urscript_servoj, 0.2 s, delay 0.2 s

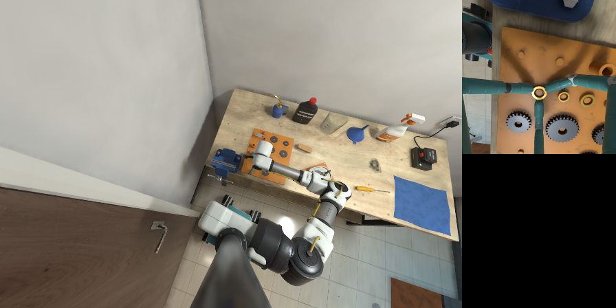R joints 61 23 -94 118 59 -89 106, 397 37 -9, 0 0 -100, 99 -17 0, 22, tips 0 -16 167, 15 8 167, -16 9 167. Torso joints 496. Base. Camera 26 21 1095, 32 17 -93, 46 -89 0
servoj([1.0624, 0.4042, -1.6447, 2.0586, 1.0284, -1.5582, 1.8451])
rq_move(223)
set_thumb([0.000, -0.016, 0.167])
set_index([0.015, 0.008, 0.167])
set_middle([-0.016, 0.009, 0.167])
set_torso([0.496])
set_base([0.000, 0.000, 0.0000])

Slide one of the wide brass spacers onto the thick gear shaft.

rq_move(250)
set_thumb([0.000, -0.012, 0.166])
set_index([0.011, 0.006, 0.166])
set_middle([-0.011, 0.007, 0.166])
set_base([0.000, 0.000, 0.0001])
